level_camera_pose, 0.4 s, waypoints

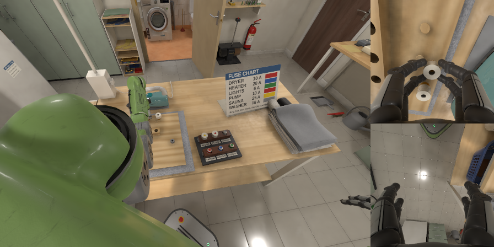R 592 564 23, 0 100 1, -29 -1 96, 126, tips 18 -74 147, 18 74 147, -18 74 147, -18 -74 147. L -252 727 616, 0 100 0, -35 0 94, 21, tips 18 19 146, 18 -19 146, -18 -19 146, -18 19 146. Base. Head 37 53. Camera 769, 0 80 60, 100 0 0
R648641256500600501471499596126t500500500i500500500m500500500r500500500 L437682404500600500465500594021t500500500i500500500m500500500r500500500 B500500500 E500500

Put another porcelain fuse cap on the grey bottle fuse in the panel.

L437682404500600500465500594012t500495500i500506500m500506500r500494500 E496500
